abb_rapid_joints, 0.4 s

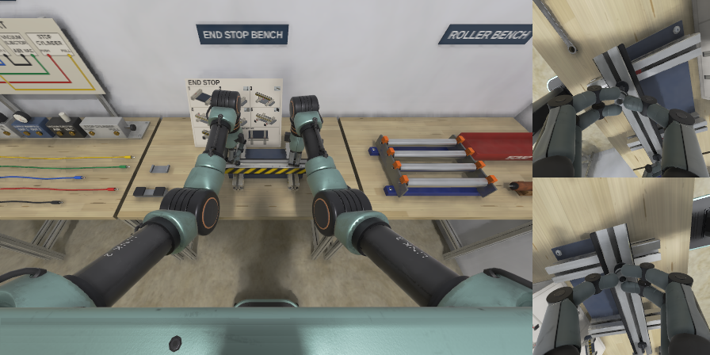R joints 46 -14 55 -10 -102 -161, 631 -108 978, 0 0 -100, -98 19 0, 2, tips 0 -12 129, 12 8 131, -12 7 131. L joints 47 -14 57 -10 -105 160, 630 112 994, 0 0 -100, 88 -47 0, 2, tips 0 11 129, 12 -9 130, -12 -6 130. Torso joints 820. Base. Head 0 54. Camera 129 0 1572, 58 0 -81, 0 -100 0
T_ROB_R: MoveAbsJ [46.4,-14.2,54.9,-9.9,-101.7,-160.7], vmax, fine, tool0;
T_ROB_R: g_MoveTo 2.2;
T_ROB_R: Set_thumb [0.0,-11.9,129.0];
T_ROB_R: Set_index [11.5,8.1,130.9];
T_ROB_R: Set_middle [-11.5,6.6,130.6];
T_ROB_L: MoveAbsJ [46.9,-14.1,57.1,-10.0,-104.6,159.8], vmax, fine, tool0;
T_ROB_L: g_MoveTo 1.7;
T_ROB_L: Set_thumb [0.0,11.3,129.4];
T_ROB_L: Set_index [11.5,-9.0,130.3];
T_ROB_L: Set_middle [-11.5,-6.0,129.7];
Set_torso [820.4];
Set_base [0.0,0.0,0.0];
Set_head [-0.1,54.3];

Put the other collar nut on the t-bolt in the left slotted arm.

T_ROB_R: g_MoveTo 0.0;
T_ROB_R: Set_thumb [0.0,-8.7,127.1];
T_ROB_R: Set_index [11.5,5.2,129.0];
T_ROB_R: Set_middle [-11.5,3.7,128.8];
T_ROB_L: MoveAbsJ [46.9,-14.0,56.0,-9.8,-103.4,160.0], vmax, fine, tool0;
T_ROB_L: g_MoveTo 0.0;
T_ROB_L: Set_thumb [0.0,8.3,128.7];
T_ROB_L: Set_index [11.5,-3.1,126.6];
T_ROB_L: Set_middle [-11.5,-3.9,128.6];
Set_base [0.1,0.2,0.0];
Set_head [-0.2,54.3];
